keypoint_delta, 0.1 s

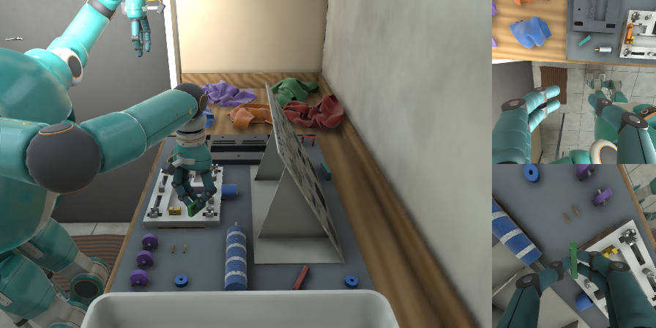R -113 509 746, 0 100 0, -85 1 52, 5, tips 0 -12 145, 12 11 146, -12 10 146. L -316 286 1229, 0 100 0, 2 0 -100, 42, tips 0 30 145, 12 -29 146, -12 -29 146. Base. Camera 606, 0 49 87, 100 0 0

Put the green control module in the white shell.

R493504550497500508501500490t500512495i500491496m500491496 L500500500500500495500500504t500500500i500500500m500500500
